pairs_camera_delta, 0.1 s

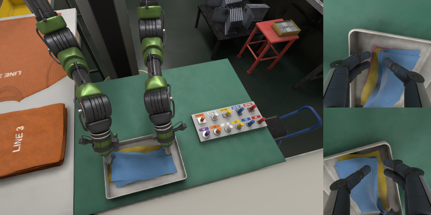R -192 172 640, 0 49 87, -6 -87 49, 26, tips 0 -22 146, 12 21 147, -12 21 146. L 11 152 665, 1 51 86, 30 82 -49, 26, tips 0 22 146, 12 -21 146, -12 -21 146. Base. Camera 707, 0 -46 -89

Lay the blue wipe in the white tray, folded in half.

R: position x=-3 y=-12 z=-6 rotation rx=+0.0 ry=+0.0 rz=+0.0 grip=+1 thumb thumb_x=+0 thumb_y=-1 thumb_z=+0 index index_x=+0 index_y=+0 index_z=+0 middle middle_x=+0 middle_y=+0 middle_z=+1 | L: position x=-3 y=-15 z=-3 rotation rx=+0.0 ry=-0.1 rz=+0.0 grip=+1 thumb thumb_x=+0 thumb_y=+0 thumb_z=+0 index index_x=+0 index_y=+0 index_z=+0 middle middle_x=+0 middle_y=+0 middle_z=+0 | base forward=+0 left=+0 turn_left=+0.0
